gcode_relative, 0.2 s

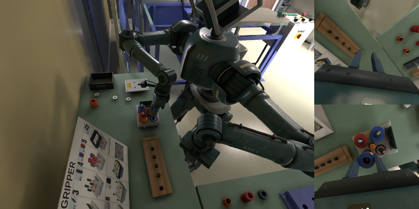R 330 54 125, 21 -8 -97, -39 -92 0, 43. L 322 371 181, 0 0 -100, -39 92 0, 29. Base. Camera 554 527 728, -31 -61 -73, -91 41 4

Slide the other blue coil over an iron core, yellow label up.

T1 G91 G1 X0.2 Y0.0 Z-3.7 A0.0 B0.0 C0.0 S33.4
